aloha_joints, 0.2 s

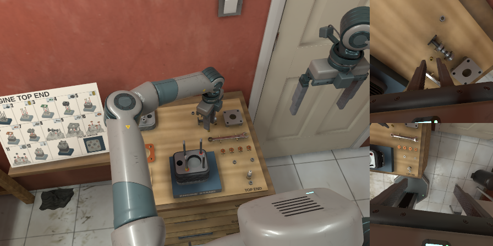R joints 135 50 -102 116 -54 98 -115, 454 -260 384, 0 0 -100, 0 -100 0, 128. L joints 97 11 -108 79 -80 75 -64, 665 7 66, 0 0 -100, 77 -64 0, 28. Torso joints 633. Base. Camera -5 151 1017, 59 -4 -81, -12 -99 -4
[1.692, 0.191, -1.890, 1.374, -1.398, 1.305, -1.124, 0.22, 2.360, 0.873, -1.785, 2.020, -0.951, 1.716, -2.003, 1.00, 0.633, 0.000, 0.000, 0.000]

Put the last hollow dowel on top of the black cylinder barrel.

[1.665, 0.185, -1.902, 1.364, -1.418, 1.283, -1.122, 0.22, 2.359, 0.873, -1.785, 2.019, -0.951, 1.716, -2.003, 1.00, 0.633, 0.000, 0.000, 0.000]
